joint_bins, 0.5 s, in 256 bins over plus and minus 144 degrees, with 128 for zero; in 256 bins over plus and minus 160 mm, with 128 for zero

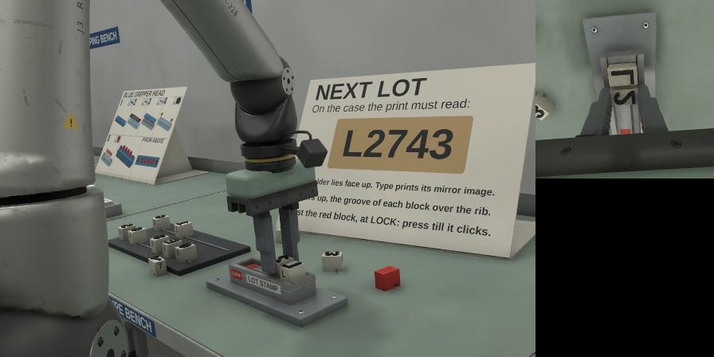R joints -36 6 -14 126 2 48 111, 381 143 907, 0 0 -100, -100 1 0, 27. Torso joints 416. Camera -65 -405 1150, 61 77 -19, 76 -64 -10

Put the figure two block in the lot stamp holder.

128 128 128 128 128 128 128 0 128
